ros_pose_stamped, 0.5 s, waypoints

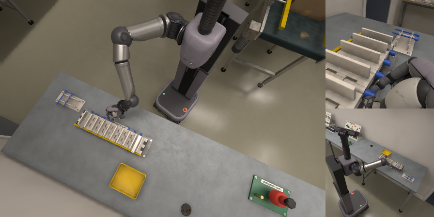R 629 -154 61, 62 16 -77, 25 -97 0, 2, tips 13 29 104, 14 48 106, 5 38 53, -8 36 47. Base. Camera 608 157 912, -25 -13 -96, -62 78 5
pose: {position: {x: 0.6293, y: -0.1542, z: 0.0609}, orientation: {x: -0.934, y: -0.117, z: -0.335, w: 0.042}}
gripper: {position: 0.0017}
thumb: {thumb_x: 0.0131, thumb_y: 0.0289, thumb_z: 0.1045}
index: {index_x: 0.0143, index_y: 0.0483, index_z: 0.1057}
middle: {middle_x: 0.0051, middle_y: 0.0382, middle_z: 0.0528}
ring: {ring_x: -0.0083, ring_y: 0.0359, ring_z: 0.0468}
base: {forward: 0.0000, left: 0.0000, turn_left: 0.000}

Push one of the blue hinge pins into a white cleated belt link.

pose: {position: {x: 0.6307, y: -0.1543, z: 0.0608}, orientation: {x: -0.933, y: -0.113, z: -0.341, w: 0.041}}
gripper: {position: 0.0000}
thumb: {thumb_x: 0.0138, thumb_y: 0.0290, thumb_z: 0.1045}
index: {index_x: 0.0142, index_y: 0.0473, index_z: 0.1057}
middle: {middle_x: 0.0052, middle_y: 0.0382, middle_z: 0.0526}
base: {forward: 0.0000, left: 0.0001, turn_left: 0.000}
